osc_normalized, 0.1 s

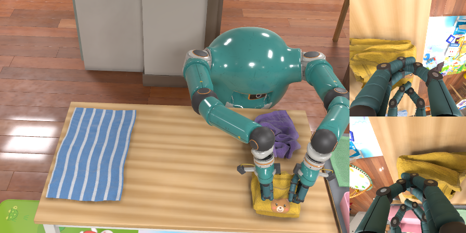R 712 -31 856, 13 20 -97, -99 13 -10, 0, tips 0 7 138, 12 -6 143, -12 -6 143. L 722 53 857, 14 -19 -97, 98 -12 16, 0, tips 0 -2 134, 12 7 140, -12 6 141. Base. Camera 1569 -350 1993, -73 2 -68, 0 100 2

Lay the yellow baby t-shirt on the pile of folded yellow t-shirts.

[0.000, 0.000, 0.000, 0.000, 0.000, 0.000, 1.00, 0.000, 0.000, 0.000, 0.000, 0.000, 0.000, 0.000, 0.000, 0.000, 0.000, 0.000, 0.000, 0.000, 0.000, 0.000, 0.89, 0.000, 0.015, 0.000, 0.000, 0.000, 0.000, 0.000, 0.000, 0.000, 0.000, 0.000, 0.000]
